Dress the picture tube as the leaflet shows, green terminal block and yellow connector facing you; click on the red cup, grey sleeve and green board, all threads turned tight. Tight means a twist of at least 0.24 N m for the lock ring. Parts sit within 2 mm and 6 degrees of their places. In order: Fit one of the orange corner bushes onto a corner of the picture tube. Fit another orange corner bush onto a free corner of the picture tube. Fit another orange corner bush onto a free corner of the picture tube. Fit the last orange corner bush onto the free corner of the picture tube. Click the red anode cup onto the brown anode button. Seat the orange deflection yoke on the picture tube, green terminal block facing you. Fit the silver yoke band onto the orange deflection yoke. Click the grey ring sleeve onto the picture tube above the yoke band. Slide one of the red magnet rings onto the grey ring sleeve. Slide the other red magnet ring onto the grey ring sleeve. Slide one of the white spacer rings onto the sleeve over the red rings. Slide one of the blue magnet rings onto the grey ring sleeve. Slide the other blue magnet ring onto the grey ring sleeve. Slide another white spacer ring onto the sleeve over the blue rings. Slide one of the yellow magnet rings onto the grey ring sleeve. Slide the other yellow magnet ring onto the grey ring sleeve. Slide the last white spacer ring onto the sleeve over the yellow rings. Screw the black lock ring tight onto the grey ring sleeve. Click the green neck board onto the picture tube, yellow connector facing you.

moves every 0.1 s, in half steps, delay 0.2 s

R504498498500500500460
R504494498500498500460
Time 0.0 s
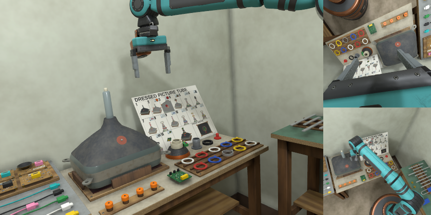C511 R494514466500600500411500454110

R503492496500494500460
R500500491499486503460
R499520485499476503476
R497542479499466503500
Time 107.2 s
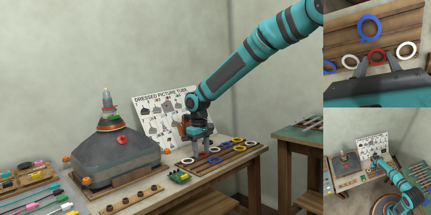C511 R534604494500600500419500441052

R474414494500512500500
R454396491500516500500
R438390491500518500500
R424390489500520500500
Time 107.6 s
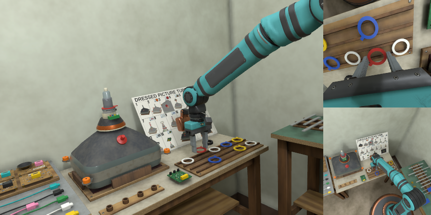C511 R531594493500600500416500445052

R418392488500520500500
R415394487501522502500
R415394487501522502500
R413394486501522502500
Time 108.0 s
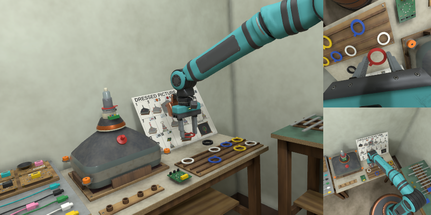C511 R517574491501600500410501456052

R413394486498520501500
R413396486498520501500
R415394487498520501500
R415394487500520500500
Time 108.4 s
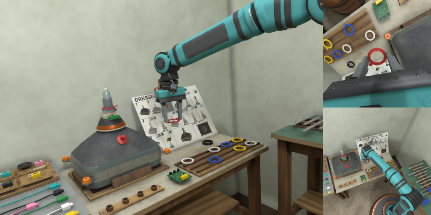C511 R502557489500600500405500468052

R414394488500520500500
R413396486500520500500
R410400485500522500500
R407404484498522501500
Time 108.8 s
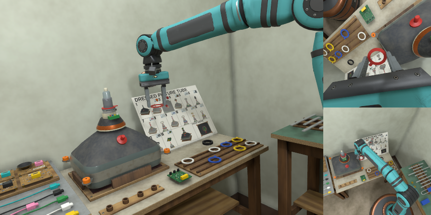C511 R489541487500600500402500478052

R403408485498522501500
R397416486498522501500
R389428485500522500500
R384448483500522500500
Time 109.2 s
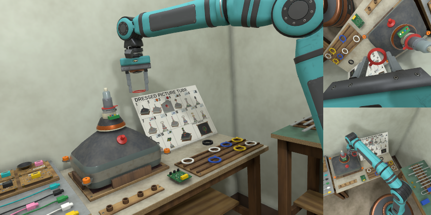C511 R471523484500600500400500492052

R386470482501520502500
R406492485501516502500
R431508490499512503500
R460512494
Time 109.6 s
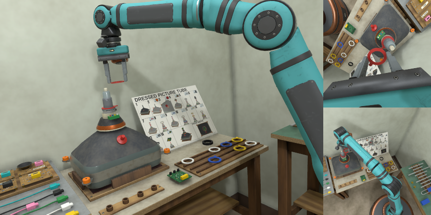C511 R451517481500600500400500504052

R482512496
R496506497500500500500
R502502499
hold
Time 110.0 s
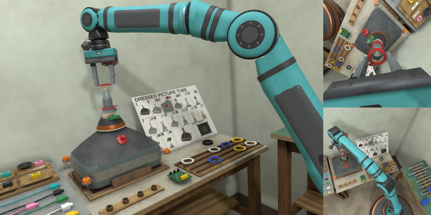C511 R446519480500600500400500507052

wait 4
R504496500
hold
hold
R504506498
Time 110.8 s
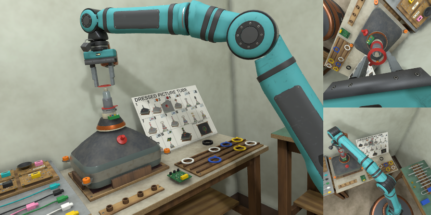C511 R446520481500600500400500507052

R504520498
R504542498
R504556498
R504556500
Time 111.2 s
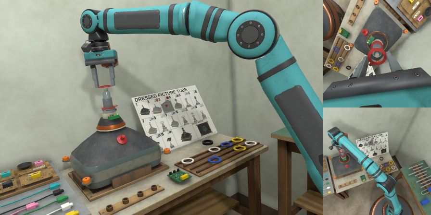C511 R446522481500600500400500507052

R504546500
R503528501
R502516499
hold
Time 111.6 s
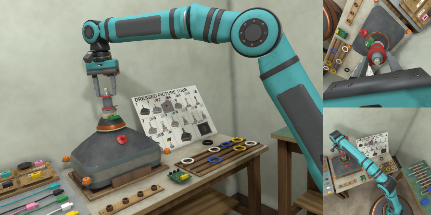C511 R446532481500600500400500507052

hold
hold
hold
hold
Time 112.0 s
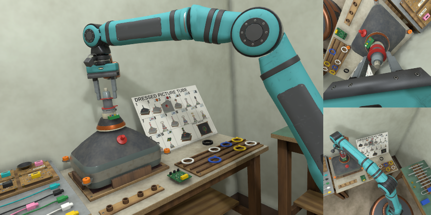C511 R446533481500600500400500507052

hold
R504510498
R504524498
R504538498
R502538499
